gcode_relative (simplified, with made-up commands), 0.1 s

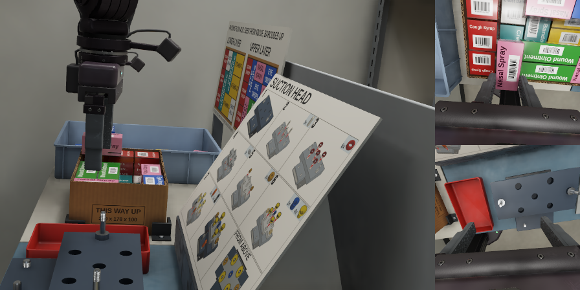R 408 -349 220, 0 0 -100, 0 -100 0, 110. L 348 79 157, 1 1 -100, 6 -100 -1, 38. Base. Camera 491 -1118 409, 10 97 -22, 99 -8 9

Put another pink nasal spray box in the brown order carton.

T2 G91 G1 X-0.6 Y0.1 Z-13.1 A0.0 B0.0 C0.0 S32.6
